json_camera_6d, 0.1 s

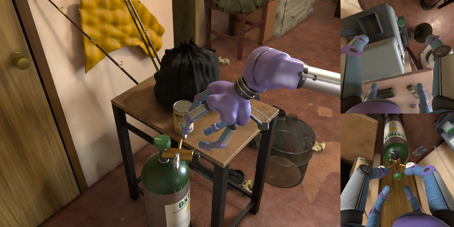R 79 47 891, -55 57 61, -77 -7 -64, 63, tips 0 -42 179, 42 0 179, -1 41 179, -42 0 179. L -139 375 374, 5 79 61, 22 -61 76, 195, tips 0 110 179, 110 0 179, 0 -110 179, -110 0 179. Camera 1410, -5 -79 -61
{"right": {"position": [0.079, 0.047, 0.891], "rotation": [0.321, 0.818, -0.478, -0.769, -0.070, -0.635], "gripper": 0.063, "thumb": [0.000, -0.042, 0.179], "index": [0.042, 0.000, 0.179], "middle": [-0.001, 0.041, 0.179], "ring": [-0.042, 0.000, 0.179]}, "left": {"position": [-0.139, 0.375, 0.374], "rotation": [-0.973, -0.101, 0.207, 0.225, -0.607, 0.762], "gripper": 0.195, "thumb": [0.000, 0.110, 0.179], "index": [0.110, 0.000, 0.179], "middle": [0.000, -0.110, 0.179], "ring": [-0.110, 0.000, 0.179]}}

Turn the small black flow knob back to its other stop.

{"right": {"position": [0.091, 0.055, 0.893], "rotation": [0.192, 0.829, -0.525, -0.752, -0.220, -0.622], "gripper": 0.063, "thumb": [0.000, -0.042, 0.178], "index": [0.041, 0.001, 0.178], "middle": [-0.001, 0.041, 0.179], "ring": [-0.042, 0.000, 0.179]}, "left": {"position": [-0.139, 0.375, 0.374], "rotation": [-0.973, -0.101, 0.207, 0.225, -0.606, 0.763], "gripper": 0.195, "thumb": [0.000, 0.110, 0.179], "index": [0.110, 0.000, 0.179], "middle": [0.000, -0.110, 0.179], "ring": [-0.110, 0.000, 0.179]}}
